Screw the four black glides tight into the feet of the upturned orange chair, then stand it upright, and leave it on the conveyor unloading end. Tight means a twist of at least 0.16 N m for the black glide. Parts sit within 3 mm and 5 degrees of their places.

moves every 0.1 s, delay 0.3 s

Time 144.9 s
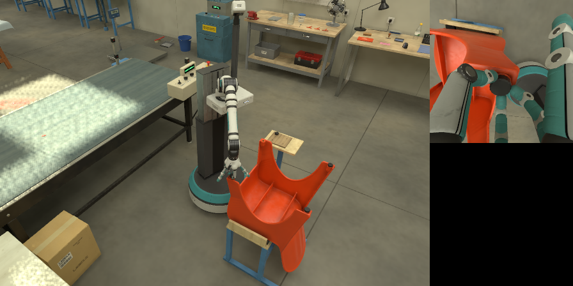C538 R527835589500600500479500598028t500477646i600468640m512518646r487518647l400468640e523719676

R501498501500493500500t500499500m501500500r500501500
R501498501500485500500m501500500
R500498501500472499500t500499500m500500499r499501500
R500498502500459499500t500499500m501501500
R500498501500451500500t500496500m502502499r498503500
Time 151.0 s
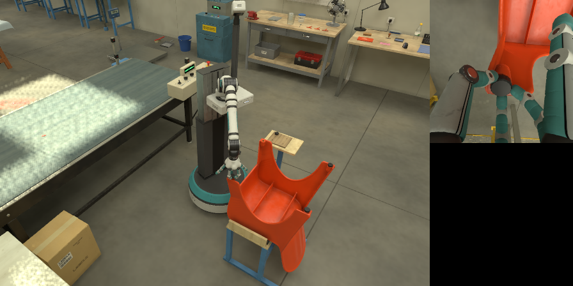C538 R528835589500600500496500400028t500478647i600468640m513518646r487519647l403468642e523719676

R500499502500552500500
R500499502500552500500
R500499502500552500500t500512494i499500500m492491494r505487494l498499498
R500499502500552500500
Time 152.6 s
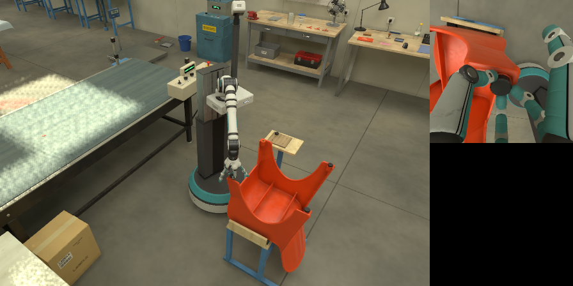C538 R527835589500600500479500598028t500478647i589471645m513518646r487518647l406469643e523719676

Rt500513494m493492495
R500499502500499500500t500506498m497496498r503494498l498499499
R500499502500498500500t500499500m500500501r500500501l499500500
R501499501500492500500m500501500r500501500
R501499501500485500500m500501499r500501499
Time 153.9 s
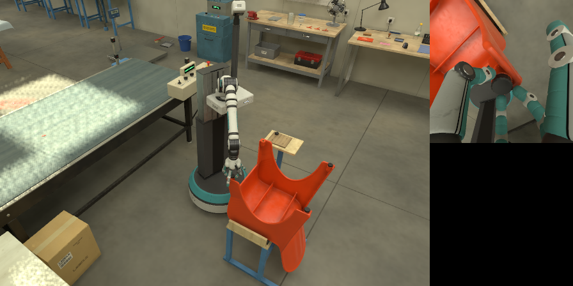C538 R528834589500600500415500553039t500472646i596469642m516522646r484522647l403468642e523718676

R500499501500448500500i504498496l494498495
R500499501500447500500
R500499501500447500500i501499499
R500499501500448500500
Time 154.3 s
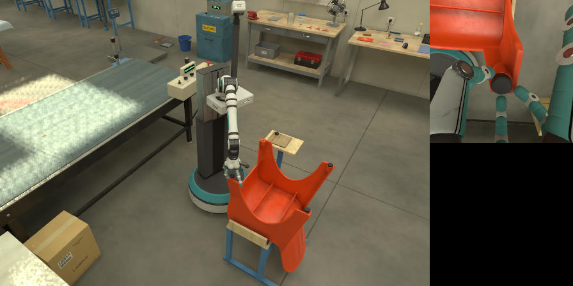C538 R527834589500600500405500469042t500471646i612464630m517524646r483523647l392465633e523718676

R500499502500448500500
R500499502500448500500
R500499501500448500500
R500499501500448500500
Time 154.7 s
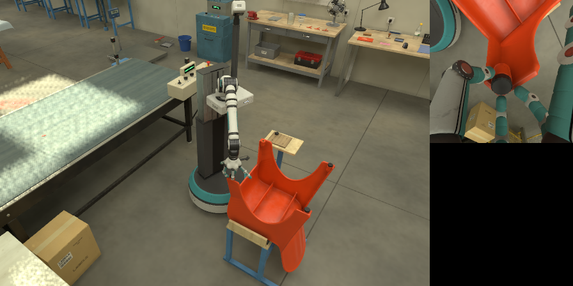C538 R527834589500600500455500411042t500471646i613463629m517524646r483523647l387463629e523718676

R500499501500448500500
R500499501500448500500
R500499501500448500500
R500499501500448500500
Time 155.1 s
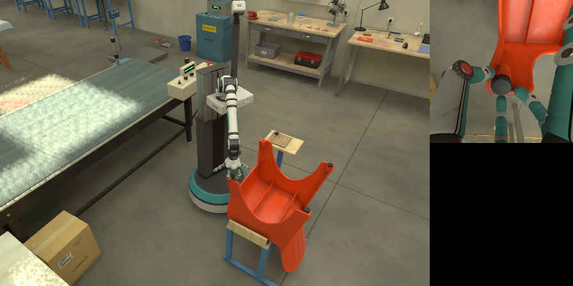C538 R527834589500600500531500405042t500471646i613463629m517524646r483523647l387463629e523718676

R500499501500448500500
R500499502500448500500
R500499502500448500500
R500499501500448500500
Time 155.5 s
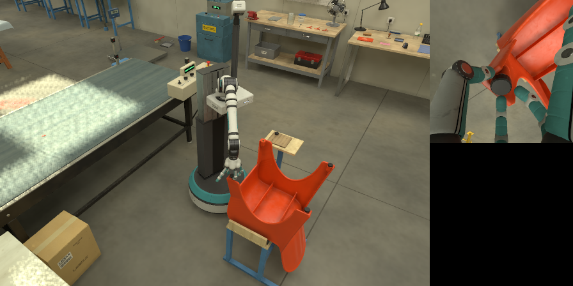C538 R528834589500600500589500454042t500471646i613463629m517524646r483523647l387463629e523718676

R500500501500448500500
R500500501499448500500
R500499501499448500500
R499499501500448500500
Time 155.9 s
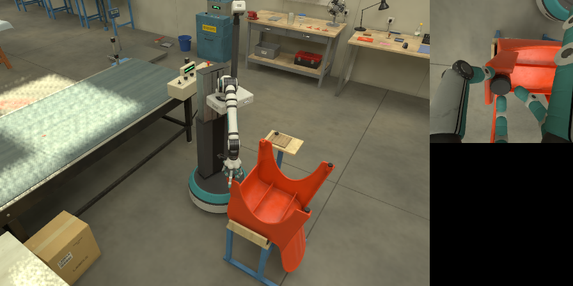C538 R527835589500600500595500530042t500471646i613463629m517524646r483523647l387463629e523719676

R500499501500447500500
R500499501500454500500
R500498502500474500500
R500499502
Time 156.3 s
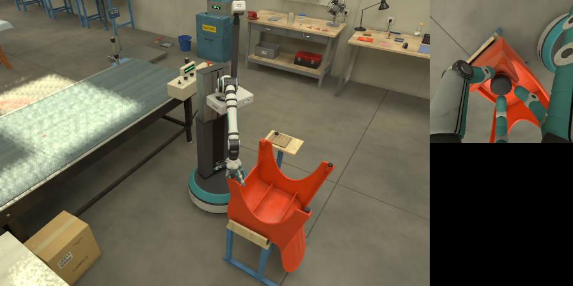C538 R527835589500600500546500589042t500471646i613463629m517524646r483523647l387463629e523719676

hold
hold
Rt500502500m499499500r502498500
Rt500505500m498497500r503496500
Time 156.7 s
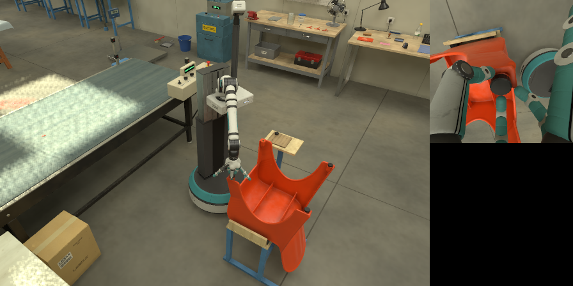C538 R527835589500600500515500599042t500471646i613463629m517524646r483523647l387463629e523719676

hold
R499499501499501500500t500505500m497497500r503496500
R499499501499502500500t500505500m497497500r503496500
R500499501500504500500t500499500m497497501r503496500
R500499501500510500500m498497500r500500499
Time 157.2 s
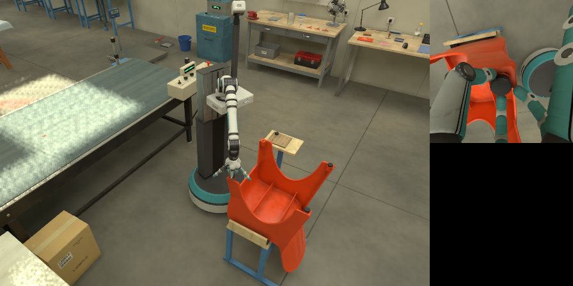C538 R527835589500600500515500599035t500475647i613463629m516521646r486520647l387463629e523719676

R500499501500519500500m499498500
R500499501500533500500t500510496i499501501m496495497r505492496l502501502
R500499501500546500500t500518492i496502503m492490493r509486493l505502504
R500499501500552500500t500522489i493502506m489486490r512482490l506502505
